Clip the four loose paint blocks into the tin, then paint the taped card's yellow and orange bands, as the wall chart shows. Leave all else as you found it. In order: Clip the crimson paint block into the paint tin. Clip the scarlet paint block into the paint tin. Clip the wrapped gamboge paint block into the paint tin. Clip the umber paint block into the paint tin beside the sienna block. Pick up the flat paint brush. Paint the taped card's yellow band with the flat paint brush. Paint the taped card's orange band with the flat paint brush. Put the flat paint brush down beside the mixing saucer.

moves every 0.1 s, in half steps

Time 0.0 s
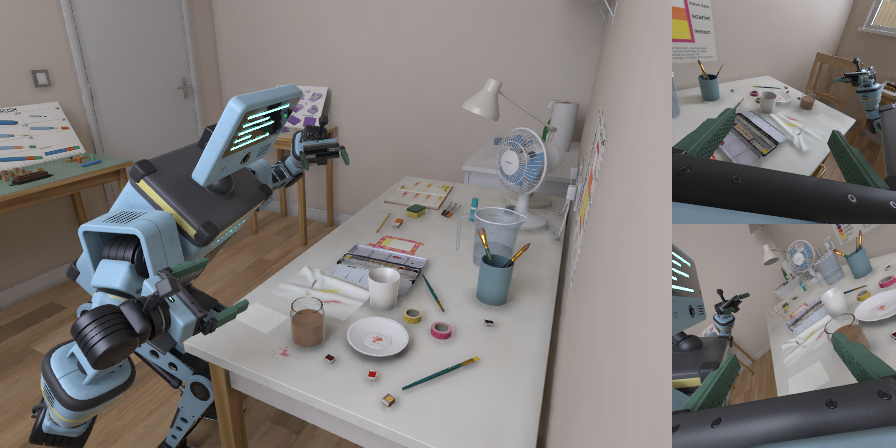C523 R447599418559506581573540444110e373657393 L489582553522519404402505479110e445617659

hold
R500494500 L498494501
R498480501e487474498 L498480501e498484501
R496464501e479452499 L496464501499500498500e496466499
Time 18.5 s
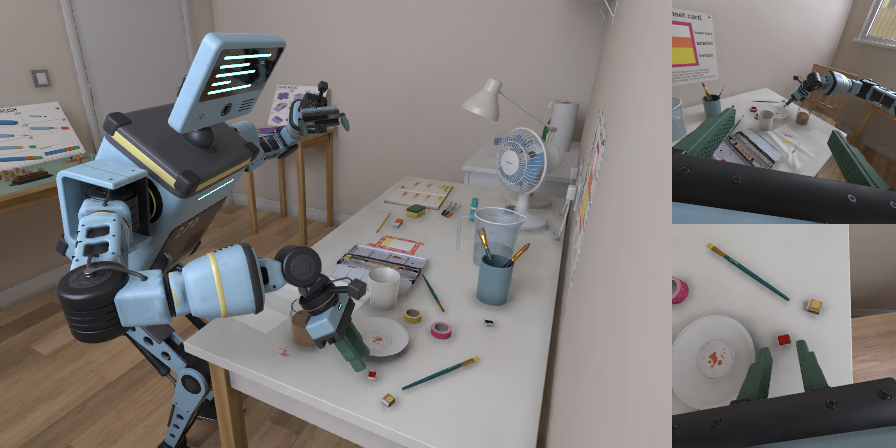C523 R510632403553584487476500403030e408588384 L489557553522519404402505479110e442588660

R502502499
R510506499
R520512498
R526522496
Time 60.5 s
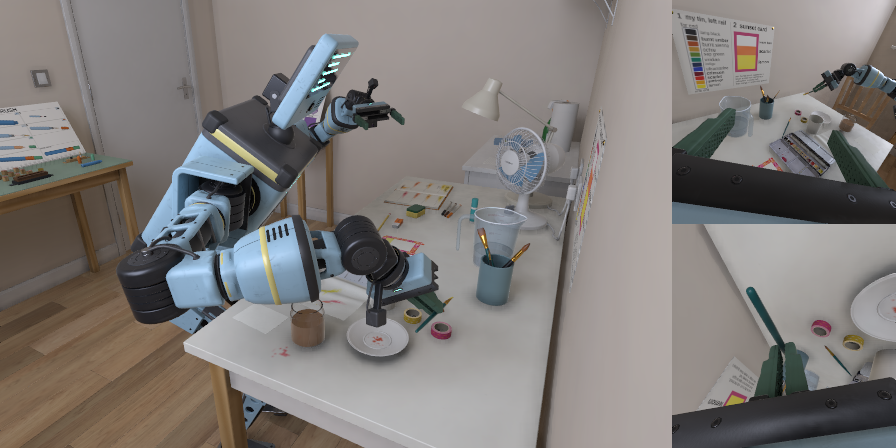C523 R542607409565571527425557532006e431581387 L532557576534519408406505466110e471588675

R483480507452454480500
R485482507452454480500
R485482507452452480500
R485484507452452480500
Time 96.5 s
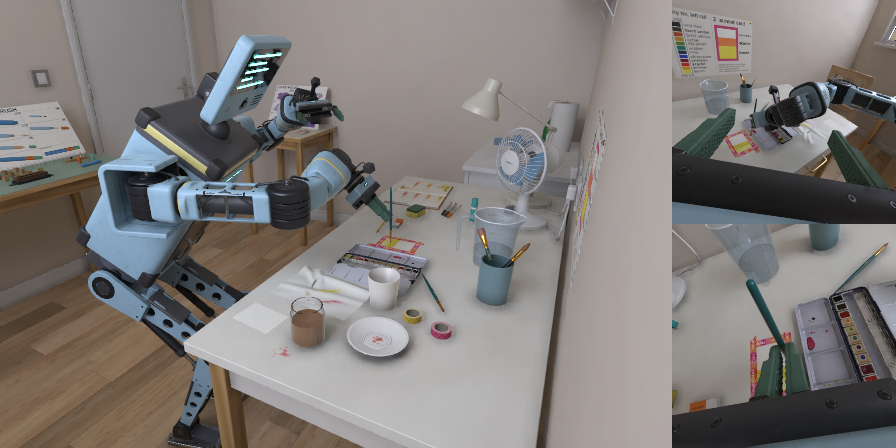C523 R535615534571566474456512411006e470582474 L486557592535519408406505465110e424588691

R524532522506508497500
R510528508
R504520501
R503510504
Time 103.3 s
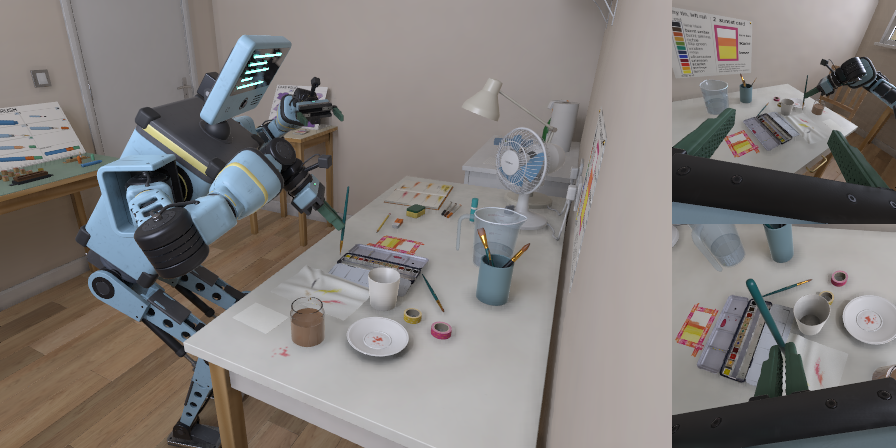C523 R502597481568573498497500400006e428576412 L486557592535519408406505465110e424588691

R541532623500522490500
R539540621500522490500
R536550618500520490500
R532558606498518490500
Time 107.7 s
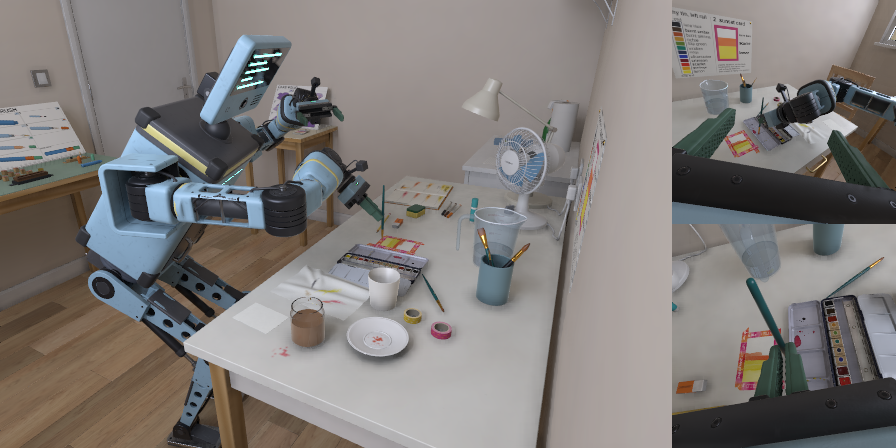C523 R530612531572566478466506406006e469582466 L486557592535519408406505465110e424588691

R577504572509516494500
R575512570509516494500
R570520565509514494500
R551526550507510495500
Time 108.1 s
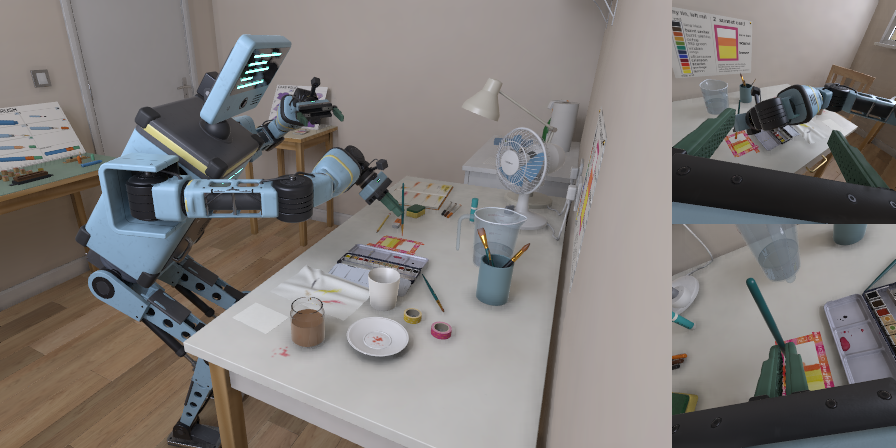C523 R545616545571566474456513411006e471584489 L486557592535519408406505465110e424588691

R529530529504506497500
R514526512
R505518503
R499510496
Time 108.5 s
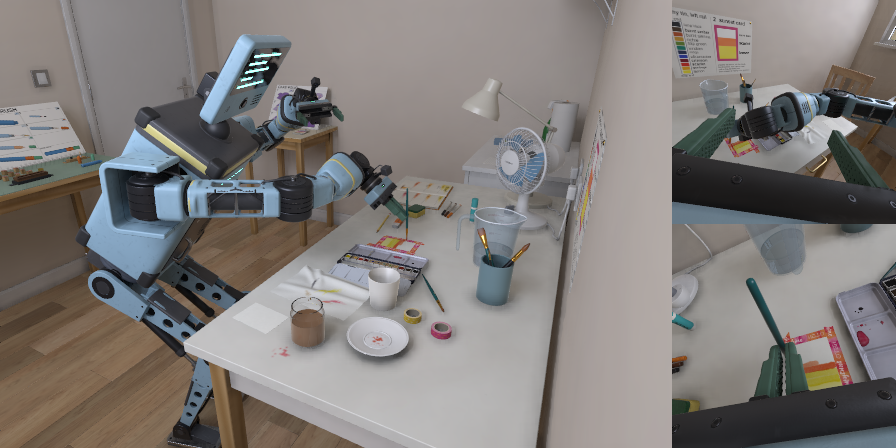C523 R548620548571565474455514412006e470586496 L486557592535519408406505465110e424588691

R494504491
R488502478
R482500467
R481500461
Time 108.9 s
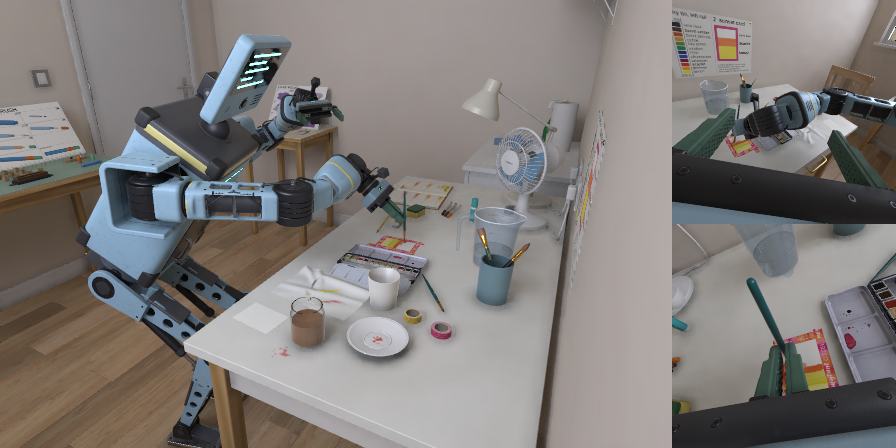C523 R545620542571565474455514412006e470587490 L486557592535519408406505465110e424588691

R481500461500502500500
R479502461
R481500463
R487500474
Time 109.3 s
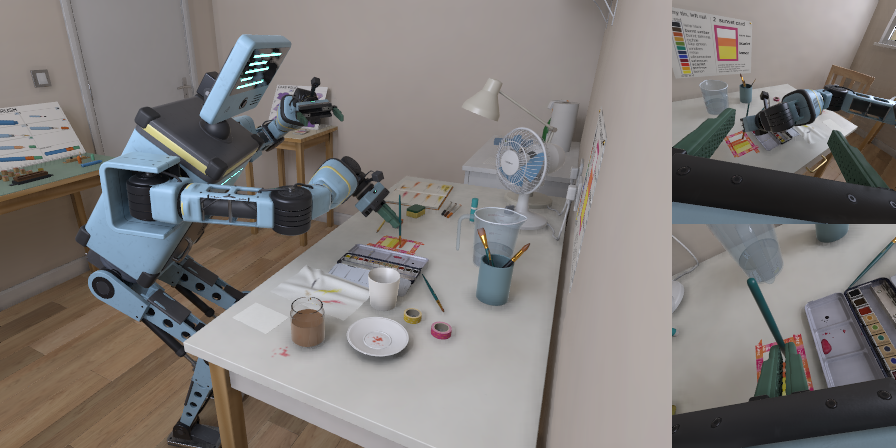C523 R541620534571565473454514412006e470588480 L486557592535519408406505465110e424588691

R496500489
R497498496
R498494498
R494494503
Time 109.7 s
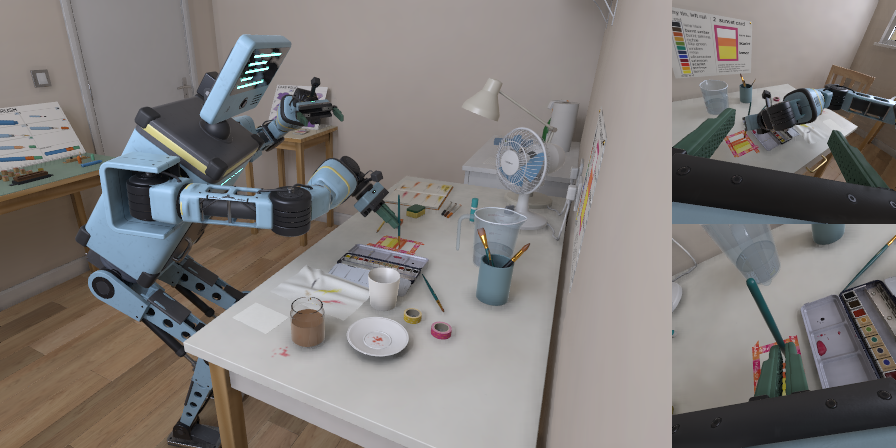C523 R540620534571565473454514412006e470588478 L486557592535519408406505465110e424588691

R491498508
R493504507
R497508505
R501506504
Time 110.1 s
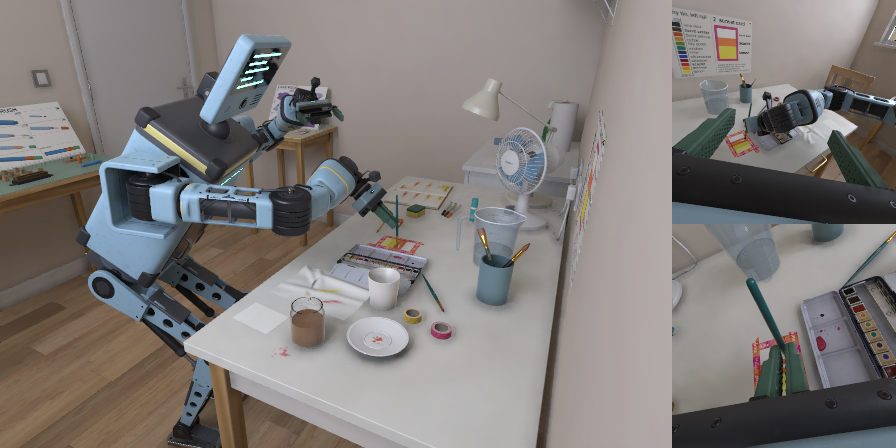C523 R539621535571565473454514412006e470588478 L486557592535519408406505465110e424588691

R506502511
R515500530
R524502545
R518502533
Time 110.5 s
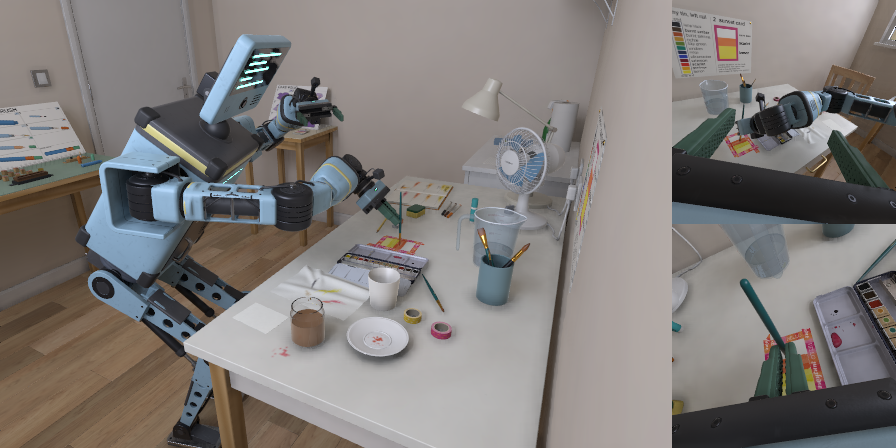C523 R543620541571565473454514412006e470588485 L486557592535519408406505465110e424588691

R507502515
hold
hold
hold
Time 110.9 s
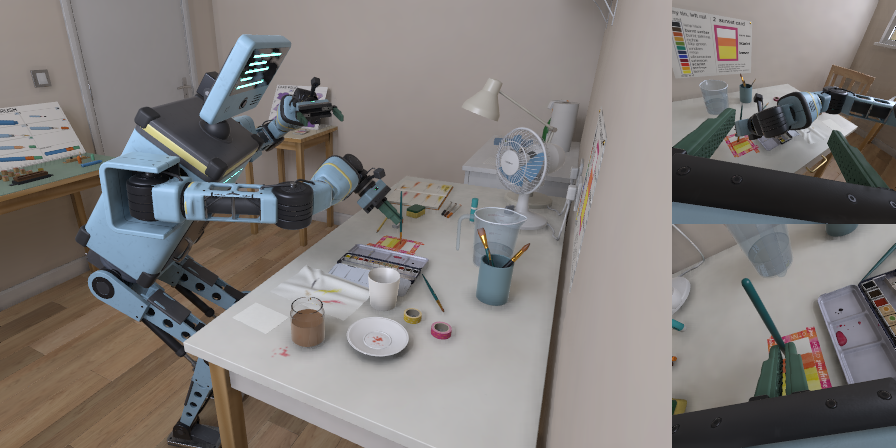C523 R543621542571565473454514412006e470588487 L486557592535519408406505465110e424588691

R502484500
R503468491502500500500
R501458457508504499500
R500458417517508495500
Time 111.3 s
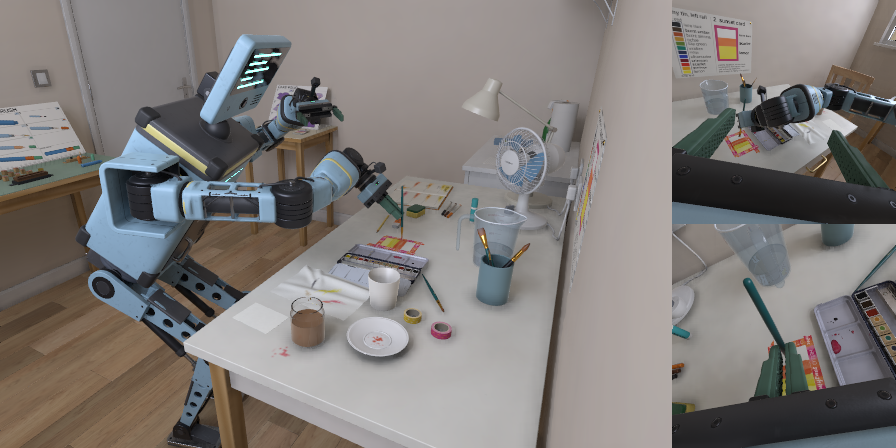C523 R543614536571565475453518414006e471585483 L486557592535519408406505465110e424588691

R503466388531518491500e488496384
R505478375543526491500
R505488373553530489500
R504492371557532490500
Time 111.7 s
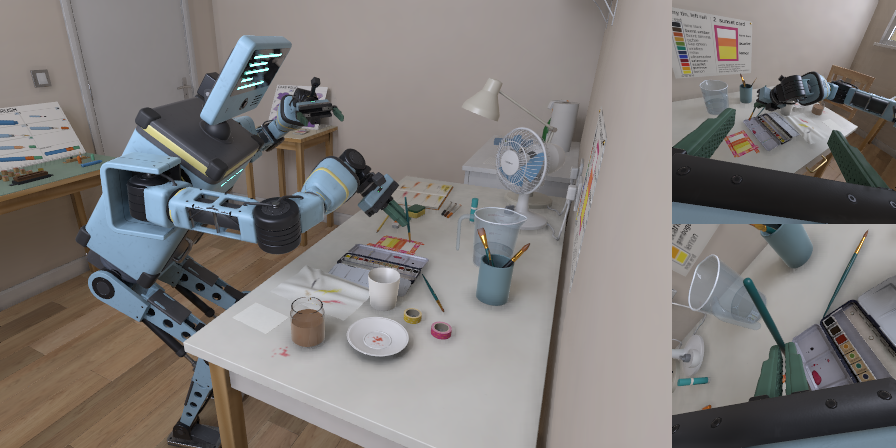C523 R544610513572567482442544431006e466588457 L486557592535519408406505465110e424588691

R504498371559534492500
R504500371560536494500
R504502371560536496500e439530415
R505504373561536500500e436524424
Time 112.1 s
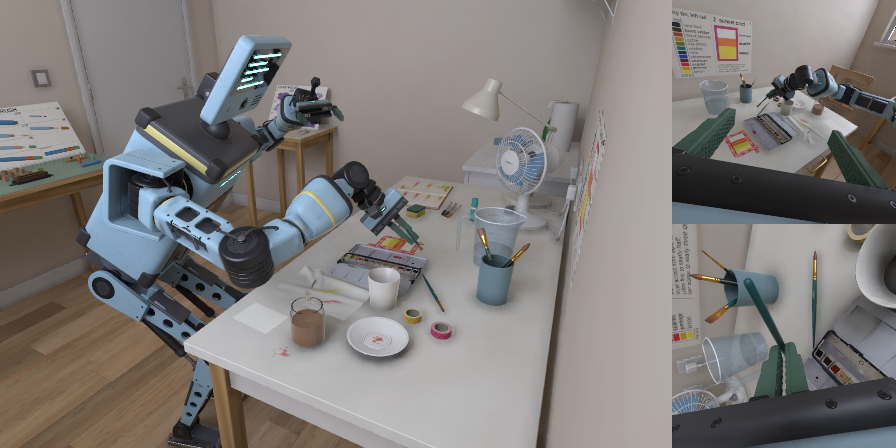C523 R545609482572569496432571480006e453596436 L486557592535519408406505465110e424588691

R505506375561538502500e440522437
R503510376562538504500e444522447
R503512378560538506500e450516456
R505516377558538508500
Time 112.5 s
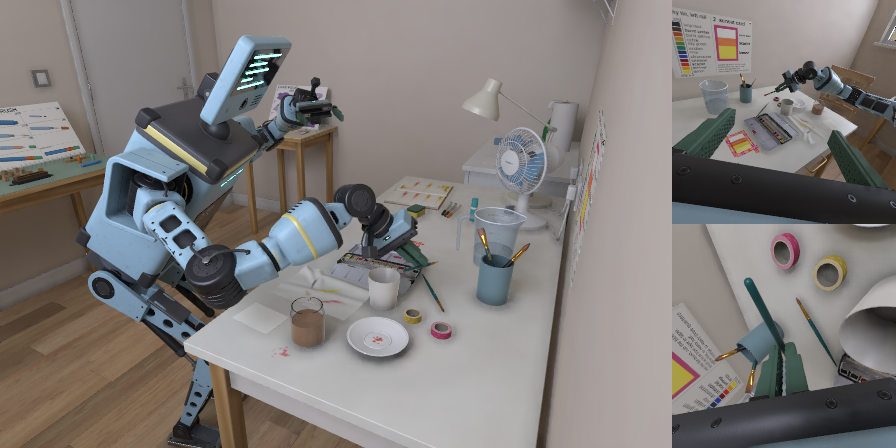C523 R546612455570571508431565532006e441600424 L486557592535519408406505465110e424588691

R505520377559538512500
R505524377557538514500
R505528377555540515500
R504536382554540517500
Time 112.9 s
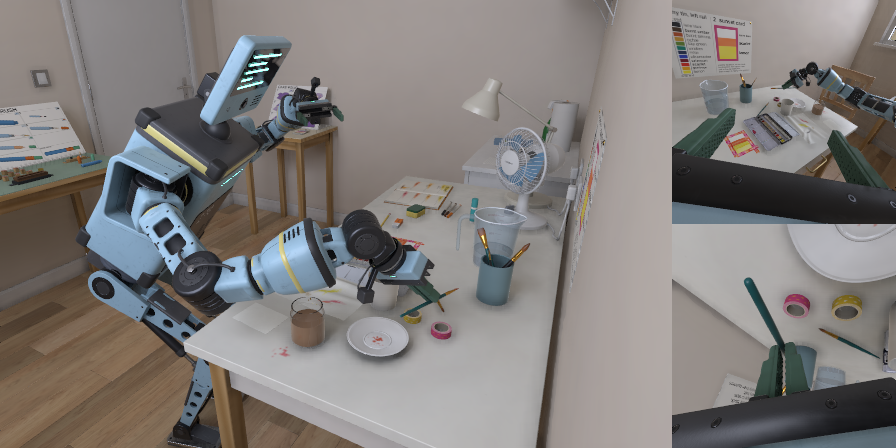C523 R547617429566572519442534574006e437602421 L486557592535519408406505465110e424588691

R502544394548536518500
R502546408540530518500
R503552424531526515500
R503558447522520510500
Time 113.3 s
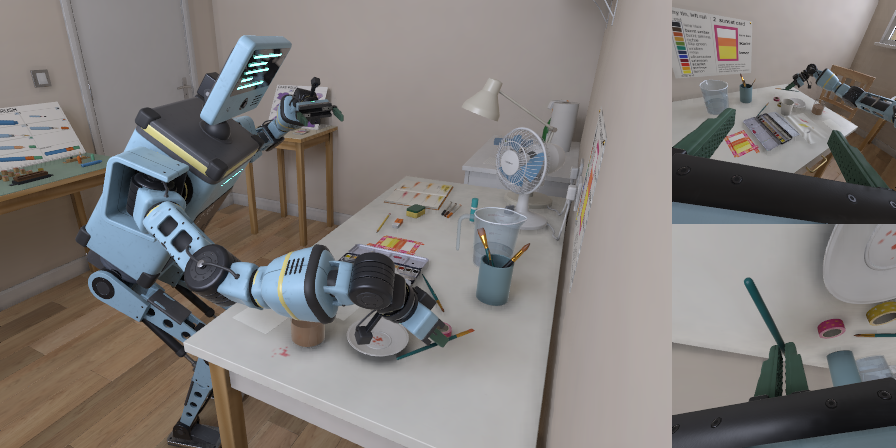C523 R547628410562574526457504590006e442600424 L486557592535519408406505465110e424588691

R500558467513512506500
R500544486
R499532496
R500524500
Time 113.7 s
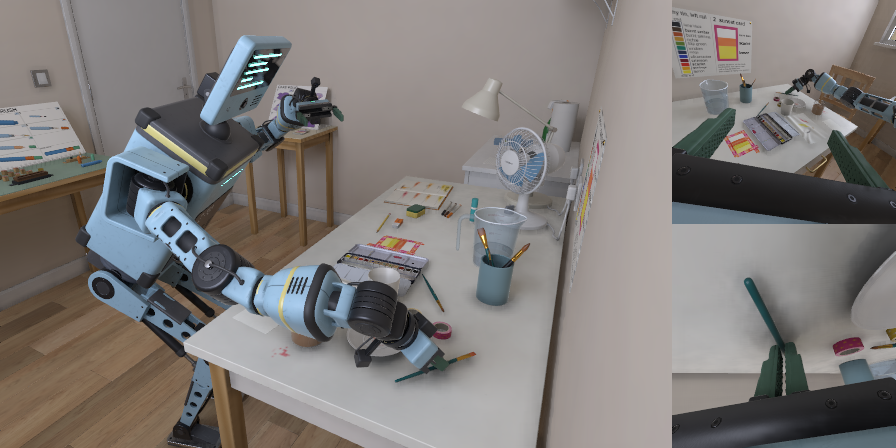C523 R547637407562573527460500592006e444601427 L486557592535519408406505465110e424588691

R500518500
R500510500
hold
R500504500500500502500
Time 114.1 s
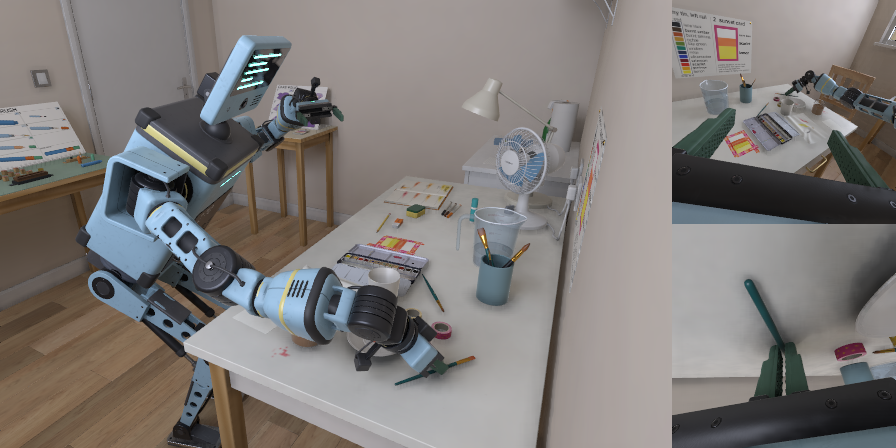C523 R547638407562573527460500592006e444602427 L486557592535519408406505465110e424588691

hold
hold
R500502500500500500518
hold
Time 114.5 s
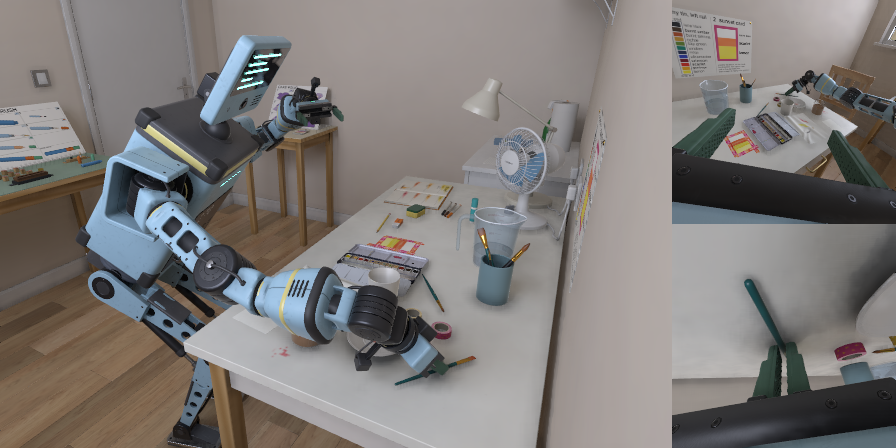C523 R547638407562573527460500592015e444601428 L486557592535519408406505465110e424588691

hold
R500500498
R500490498
R498474500
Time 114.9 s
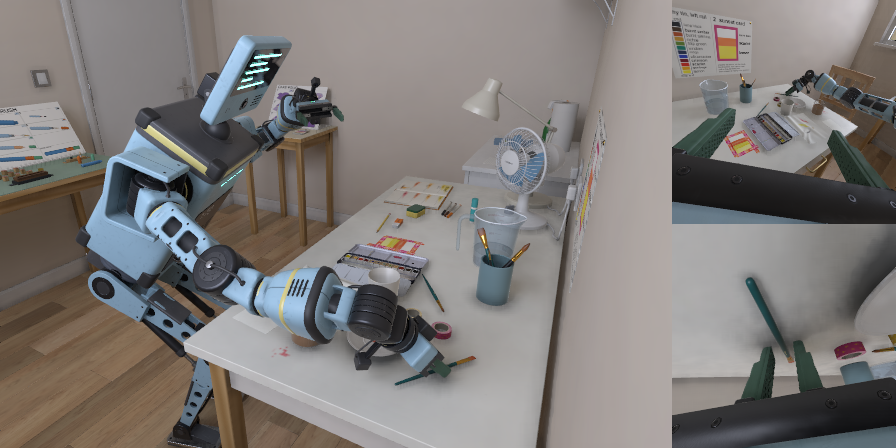C523 R547637407562574527460500592024e444601427 L486557592535519408406505465110e424588691

R489450506498500502500
R477434510497500507540
R464428516494500513540
R451430523491500520540
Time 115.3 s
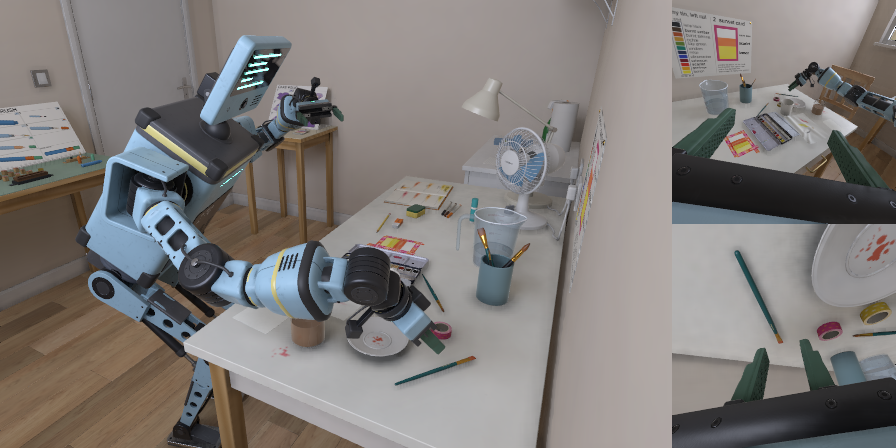C523 R541623410557579525460500592045e440598422 L486557592535519408406505465110e424588691

R444438526490500522532
R445448524492500522500
R460462517494498515500
R476476512
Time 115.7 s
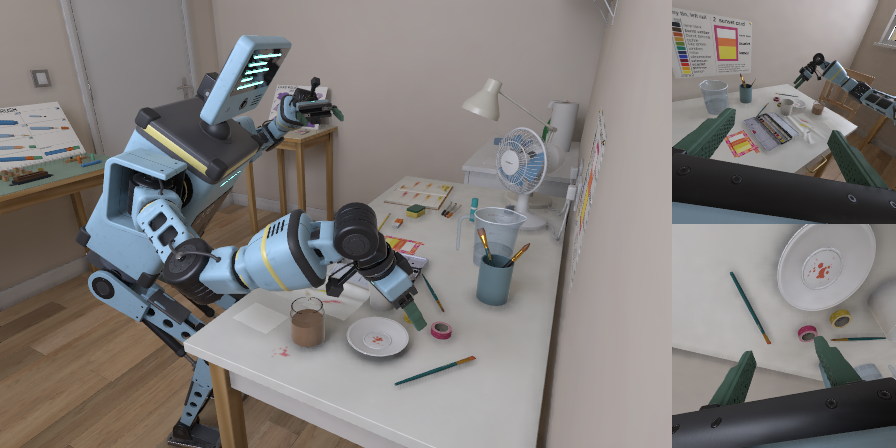C523 R531613414546586520460501592070e435594418 L486557592535519408406505465110e424588691

R489488506501500504500
hold
hold
hold
